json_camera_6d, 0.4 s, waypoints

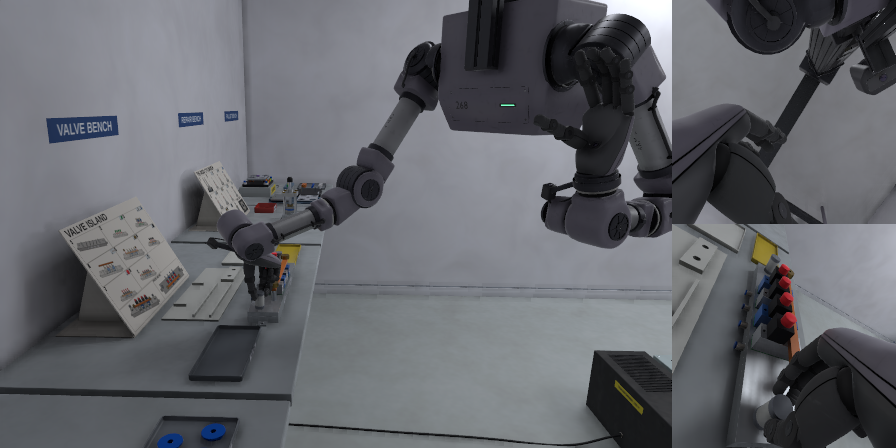R -200 178 1237, -1 97 23, 42 -21 88, 22, tips 15 28 124, 22 66 125, 5 64 126, -12 43 56, -28 41 51. L 333 -196 694, -73 -55 -41, -59 81 -3, 96, tips 15 12 123, 26 -105 124, 5 -106 125, -16 -106 122, -40 -102 103. Base. Camera 545, 1 -97 -24
{"right": {"position": [-0.200, 0.178, 1.237], "rotation": [-0.906, -0.109, 0.408, 0.422, -0.208, 0.882], "gripper": 0.022, "thumb": [0.015, 0.028, 0.124], "index": [0.022, 0.066, 0.125], "middle": [0.005, 0.064, 0.126], "ring": [-0.012, 0.043, 0.056], "little": [-0.028, 0.041, 0.051]}, "left": {"position": [0.333, -0.196, 0.694], "rotation": [-0.348, -0.224, 0.910, -0.591, 0.806, -0.027], "gripper": 0.096, "thumb": [0.015, 0.012, 0.123], "index": [0.026, -0.105, 0.124], "middle": [0.005, -0.106, 0.125], "ring": [-0.016, -0.106, 0.122], "little": [-0.040, -0.102, 0.103]}, "base": [0.000, 0.000, 0.000]}

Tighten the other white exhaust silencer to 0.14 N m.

{"right": {"position": [-0.199, 0.178, 1.237], "rotation": [-0.916, 0.082, -0.392, -0.400, -0.224, 0.889], "gripper": 0.035, "thumb": [0.015, 0.021, 0.124], "index": [0.023, 0.072, 0.125], "middle": [0.005, 0.072, 0.125], "ring": [-0.012, 0.041, 0.064], "little": [-0.028, 0.037, 0.059]}, "left": {"position": [0.333, -0.196, 0.694], "rotation": [-0.348, -0.224, 0.910, -0.584, 0.811, -0.024], "gripper": 0.096, "thumb": [0.015, 0.012, 0.123], "index": [0.026, -0.105, 0.124], "middle": [0.005, -0.106, 0.125], "ring": [-0.016, -0.106, 0.122], "little": [-0.040, -0.102, 0.103]}, "base": [0.000, 0.001, 0.000]}
